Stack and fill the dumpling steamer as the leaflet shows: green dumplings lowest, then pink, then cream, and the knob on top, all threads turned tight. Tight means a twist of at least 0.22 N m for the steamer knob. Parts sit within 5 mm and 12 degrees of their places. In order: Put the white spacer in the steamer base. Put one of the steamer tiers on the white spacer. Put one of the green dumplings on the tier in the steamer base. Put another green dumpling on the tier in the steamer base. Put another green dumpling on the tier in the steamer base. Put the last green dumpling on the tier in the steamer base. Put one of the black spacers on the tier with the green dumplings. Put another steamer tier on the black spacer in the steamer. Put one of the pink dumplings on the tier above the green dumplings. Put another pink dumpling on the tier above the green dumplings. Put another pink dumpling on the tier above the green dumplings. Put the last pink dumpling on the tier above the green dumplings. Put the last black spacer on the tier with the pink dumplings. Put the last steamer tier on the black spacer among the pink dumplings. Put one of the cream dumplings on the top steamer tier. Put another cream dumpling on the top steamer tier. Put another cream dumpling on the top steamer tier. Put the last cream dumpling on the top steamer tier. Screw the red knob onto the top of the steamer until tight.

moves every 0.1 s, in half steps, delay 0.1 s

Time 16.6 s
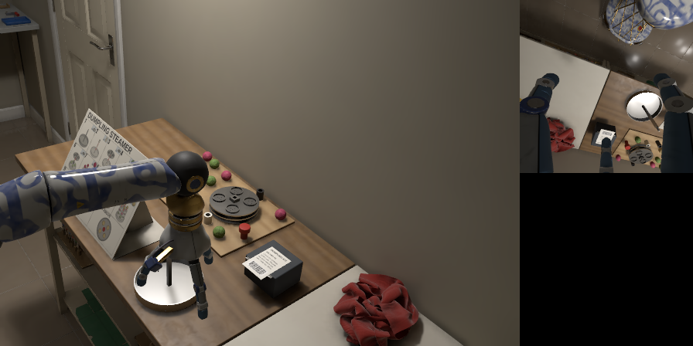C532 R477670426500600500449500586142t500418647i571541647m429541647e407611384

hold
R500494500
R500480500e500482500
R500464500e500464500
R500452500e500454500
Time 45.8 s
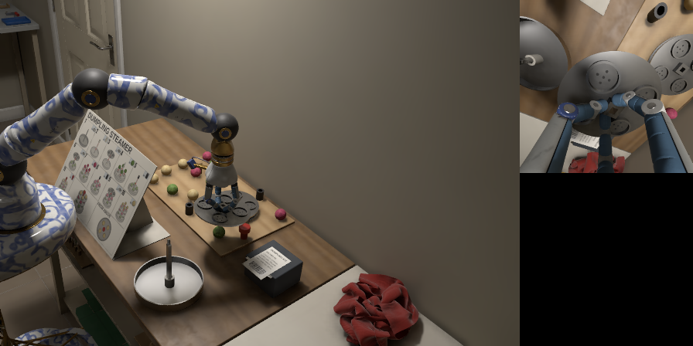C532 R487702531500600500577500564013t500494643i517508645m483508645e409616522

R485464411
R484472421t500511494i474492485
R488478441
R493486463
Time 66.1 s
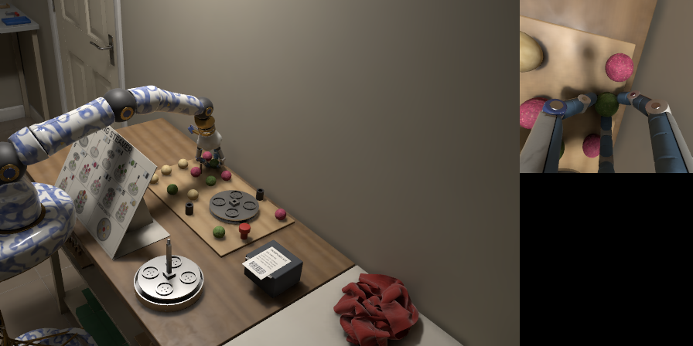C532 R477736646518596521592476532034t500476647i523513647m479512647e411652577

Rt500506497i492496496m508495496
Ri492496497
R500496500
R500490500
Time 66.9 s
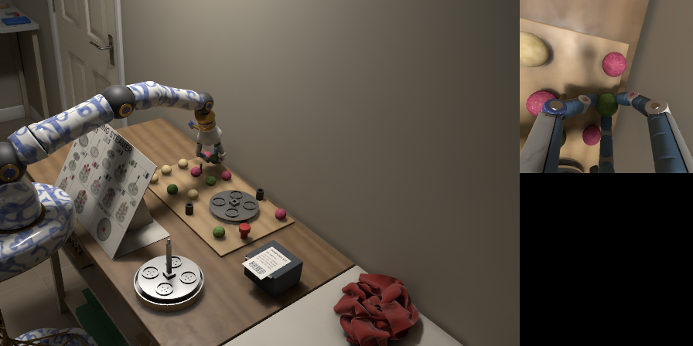C532 R477726645518596521592476532031t500477646i521512646m480511647e410647575

R503408454
R507420434
R510438417
R511454405
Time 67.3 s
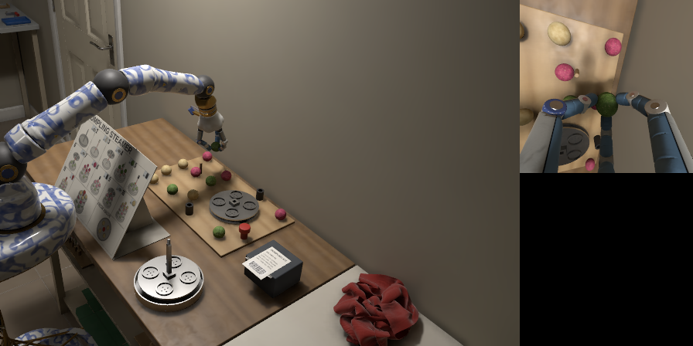C532 R478710632518596522591475532031t500477646i521512646m480511646e408631565

R512466397
R510474392e497450428
R510480392
R512480393
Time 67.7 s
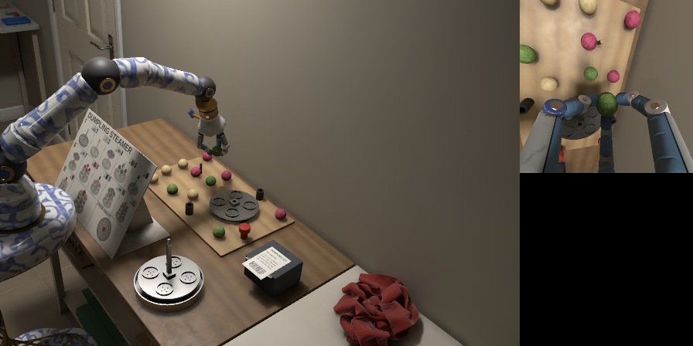C532 R480704613518596522591475532031t500477646i521512646m480511646e407622554

R512480393
R510482394
R508480394
R506480394
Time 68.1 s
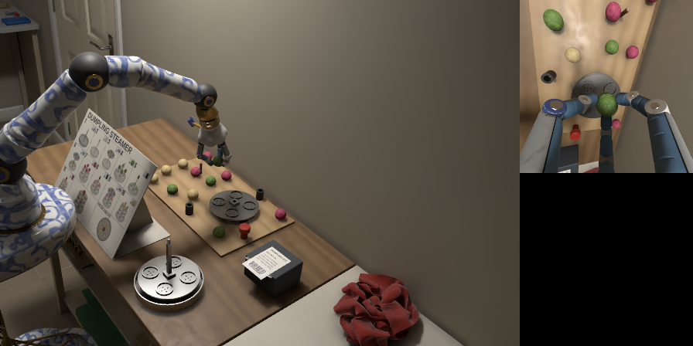C532 R483700590518596522591475532030t500477646i521512646m480511646e405614540

R498480392i494498498m506495498
R490480393
R482480394
R474480398
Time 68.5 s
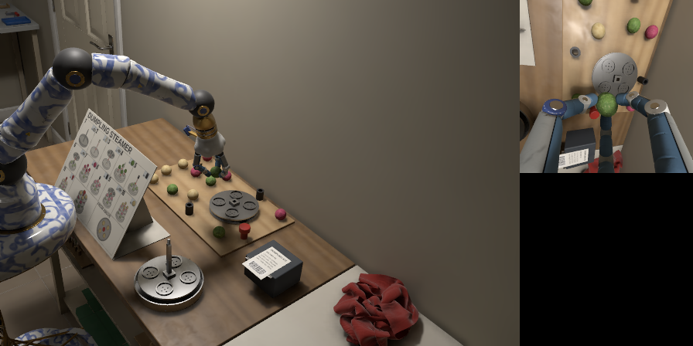C532 R482696567518596522591475532030t500477646i520512646m480511647e399608529

R465480401
R459480403
R453480402
R449480406
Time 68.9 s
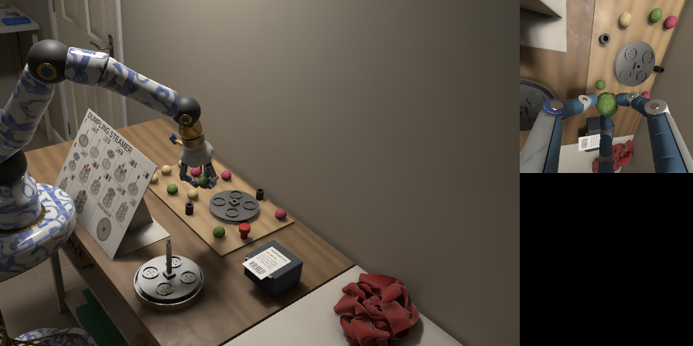C532 R474692546519596522591475532030t500477646i520512646m480511647e390601520

R447480408
R447480408
R447480408
R447482408
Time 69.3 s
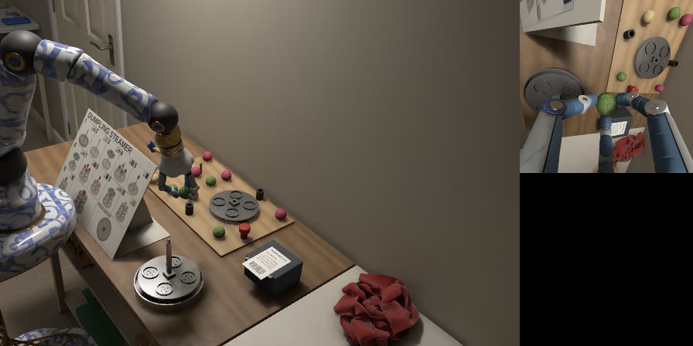C532 R461687524519596521591475532030t500477646i520512646m480510647e375595516

R445490408i496497498m507496497
R447502408
R452526414
R458552425
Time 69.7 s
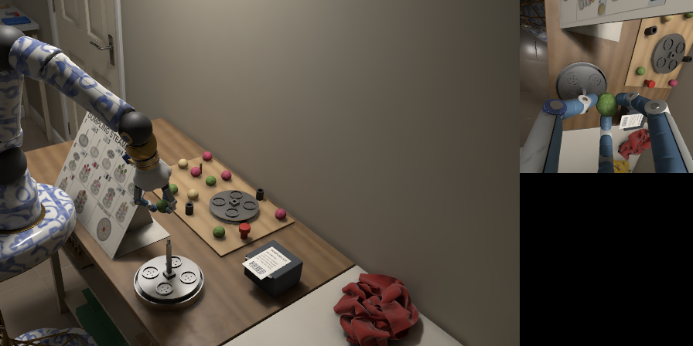C532 R450688504519596522591475532030t500477646i520512646m480511647e369594514

R470578446
R480594466e531516460
R491600483
R496594494
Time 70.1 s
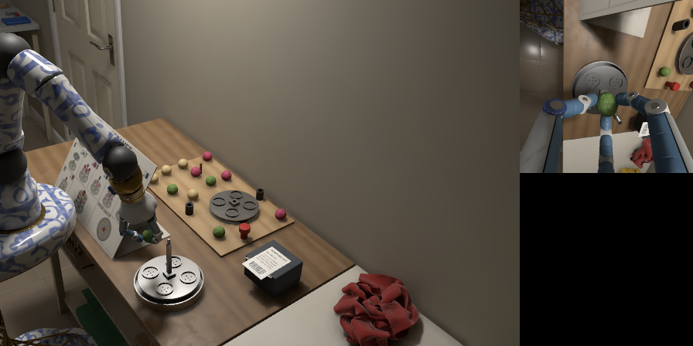C532 R446704496518596522592476532030t500477646i521512646m480511647e372596509

R500576500
R500552502
R500526502
hold
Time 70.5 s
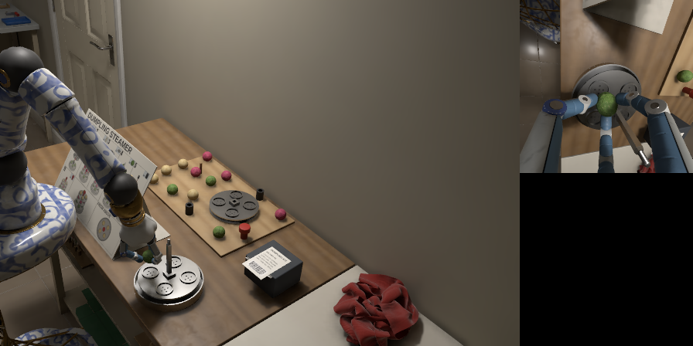C532 R445719496518596522592476532030t500477646i521512646m480511647e380600502

hold
hold
R502520498
R502540498
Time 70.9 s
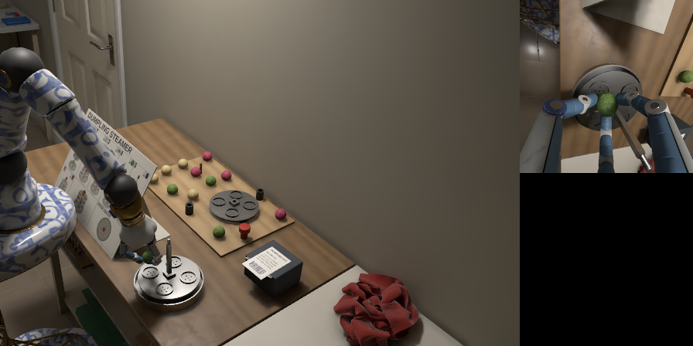C532 R445720496518596521592476532030t500477646i521512646m480511647e382601501

R500544498
R500534500
R500518500
R500506500
